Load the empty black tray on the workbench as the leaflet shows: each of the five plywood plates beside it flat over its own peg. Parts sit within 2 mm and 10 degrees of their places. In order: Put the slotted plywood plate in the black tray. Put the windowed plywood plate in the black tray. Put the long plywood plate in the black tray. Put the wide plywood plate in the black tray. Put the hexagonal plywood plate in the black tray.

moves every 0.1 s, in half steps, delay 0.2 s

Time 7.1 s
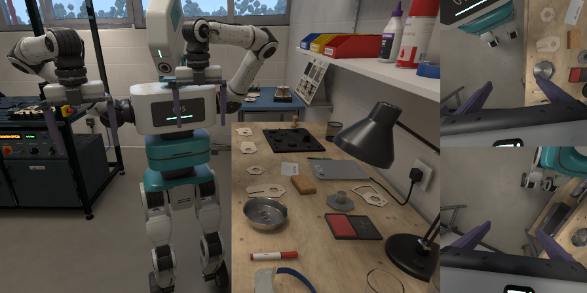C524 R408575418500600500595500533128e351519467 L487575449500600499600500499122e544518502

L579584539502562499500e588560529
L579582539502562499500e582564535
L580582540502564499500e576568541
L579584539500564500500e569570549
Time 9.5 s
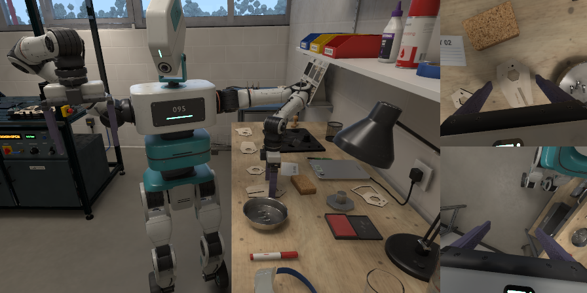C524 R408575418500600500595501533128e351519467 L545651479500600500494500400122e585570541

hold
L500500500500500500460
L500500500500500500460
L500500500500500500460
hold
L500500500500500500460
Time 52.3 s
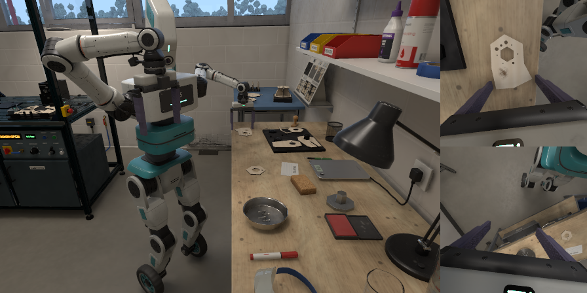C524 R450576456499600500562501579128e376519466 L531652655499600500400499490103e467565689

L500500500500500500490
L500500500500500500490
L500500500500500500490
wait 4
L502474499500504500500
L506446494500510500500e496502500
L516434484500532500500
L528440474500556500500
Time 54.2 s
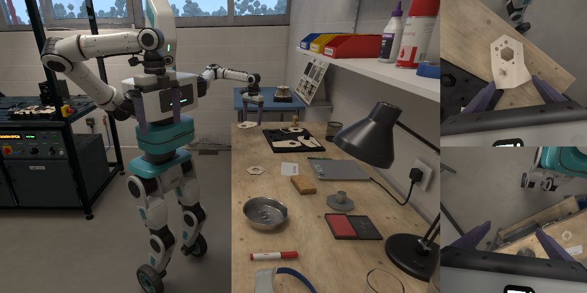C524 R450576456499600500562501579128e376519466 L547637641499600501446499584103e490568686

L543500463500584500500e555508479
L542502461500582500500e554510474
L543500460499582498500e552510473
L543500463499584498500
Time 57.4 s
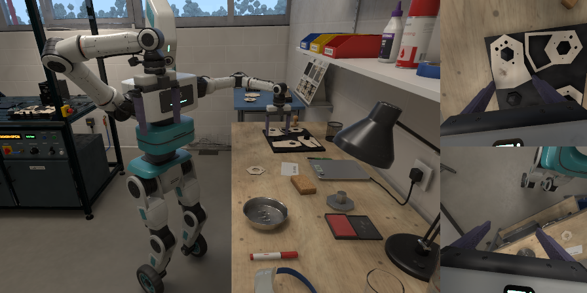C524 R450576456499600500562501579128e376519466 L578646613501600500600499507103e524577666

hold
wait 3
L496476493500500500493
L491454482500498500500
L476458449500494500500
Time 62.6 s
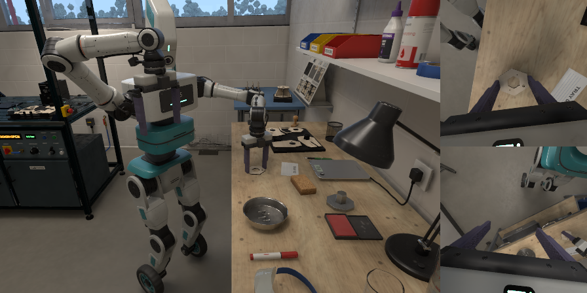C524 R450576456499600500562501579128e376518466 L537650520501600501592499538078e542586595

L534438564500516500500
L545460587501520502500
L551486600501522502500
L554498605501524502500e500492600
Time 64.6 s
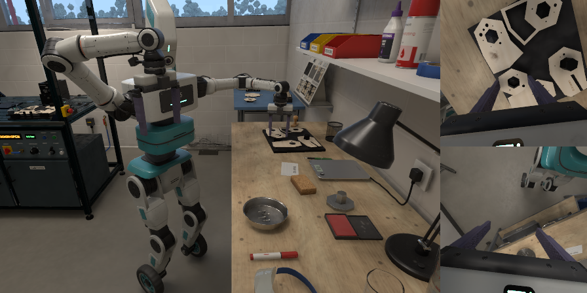C524 R450576456499600500562501579128e376519466 L577641599500600500597500475078e530578658

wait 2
L501508497
L502516496500502500500
L502518499
L500516500
L500514500
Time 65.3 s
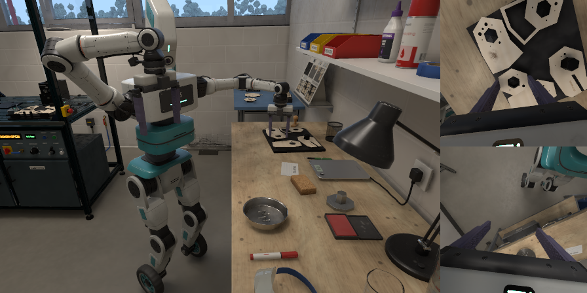C524 R450576456499600500562501579128e376519466 L577643599500600500597500474078e530578657

L500512500
L500508500
hold
hold
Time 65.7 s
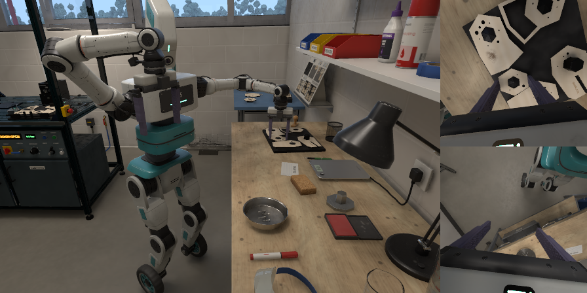C524 R450576456499600500562501579128e376519466 L577646599500600500597500474078e530579658

L500500500500500500510
hold
hold
hold
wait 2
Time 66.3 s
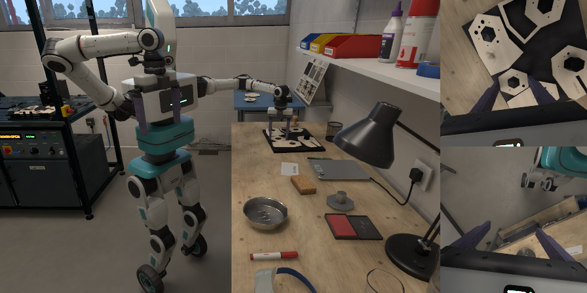C524 R450576456499600500562501579128e376519466 L577646599501600500597500474088e530579658

L500486500500500500540
L500462500
L497438499
L493422500e503480501
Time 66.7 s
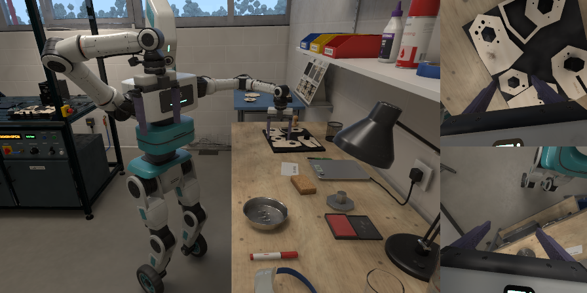C524 R450576456499600500562501579128e376519466 L577644599501600500597500474120e530578658

L482420501
L464426503
L445438503
L431452502
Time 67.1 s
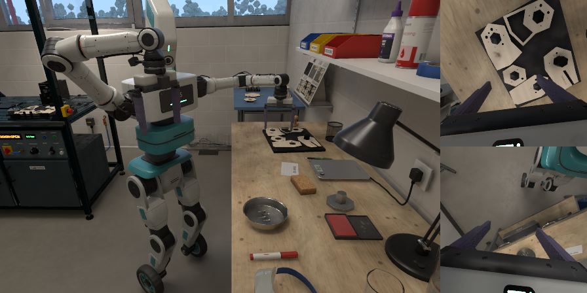C524 R450576456499600500562501579128e376518466 L574628599501600500597499474128e530574659

L432466504
L444478504
L463488501
L484496500
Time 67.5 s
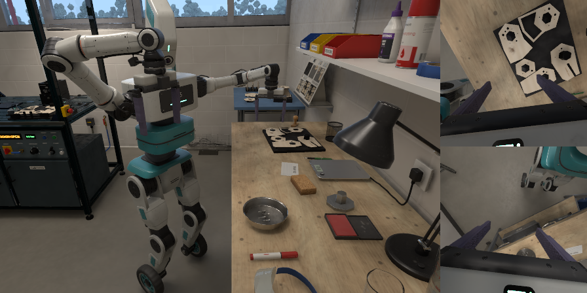C524 R449576456499600500562501579128e376518466 L561618600501600500597499474128e526573663

hold
hold
hold
hold
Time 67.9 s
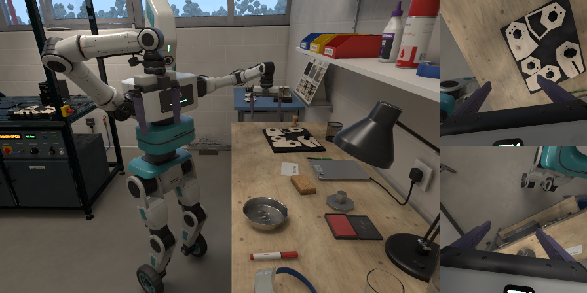C524 R450576456499600500562501579128e376518466 L557617600501600500597499474128e526573664

hold
hold
hold
hold
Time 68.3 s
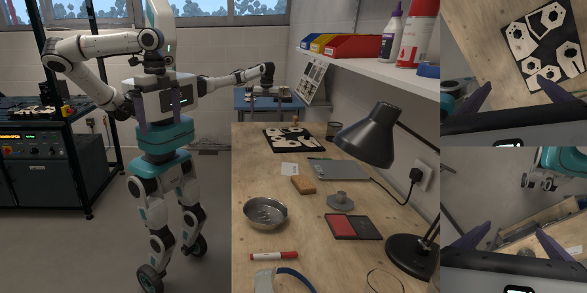C524 R450576456499600500562501579128e376518466 L557617600501600500597500474128e526573664

hold
hold
hold
hold
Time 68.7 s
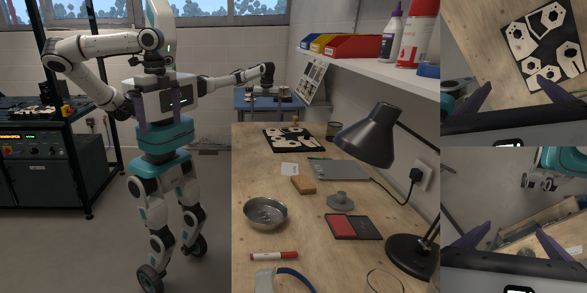C524 R450576456499600500562501579128e376518466 L557617600501600500597500474128e526573664

done
